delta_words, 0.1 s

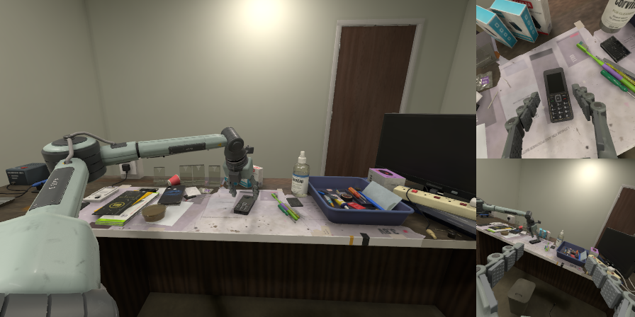R 329 56 69, -24 7 97, 97 -5 25, 116. L 23 290 632, 16 87 47, 95 -1 -32, 68. Camera 1104, 0 24 97, 100 0 0

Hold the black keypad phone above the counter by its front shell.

R right 0 L right 2 down 12 away 4
